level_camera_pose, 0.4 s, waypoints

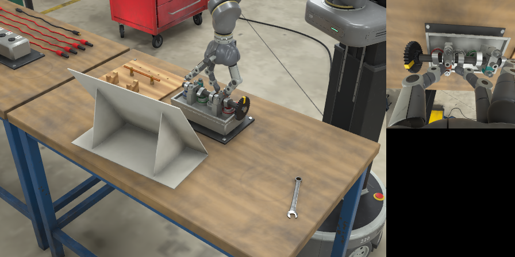R 88 864 1436, 0 100 0, -78 0 62, 20, tips 0 -24 176, 30 122 159, 0 19 178, -30 124 157. Base. Camera 1803, -1 58 81, 100 1 0
R522716609500600500422500562020t500500500i500500500m500500500r500500500 B500500500

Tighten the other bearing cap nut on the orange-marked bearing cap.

R524716608499600500422499562018t500503499i500504496m500501500r500500501
